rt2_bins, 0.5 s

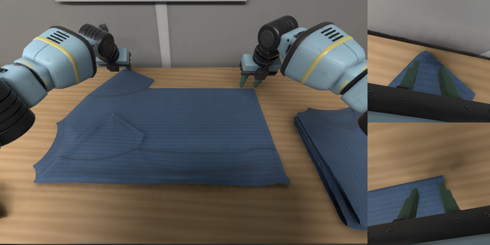R 709 -241 843, 23 1 -97, -1 -100 -1, 41. L 812 245 843, 58 -1 -81, -1 -100 0, 39. Base. Head 0 52. Camera 205 0 1257, 62 0 -79, 0 -100 0

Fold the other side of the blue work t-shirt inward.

0 130 128 126 128 128 128 161 131 128 127 128 128 128 164 128 128 128 128 128
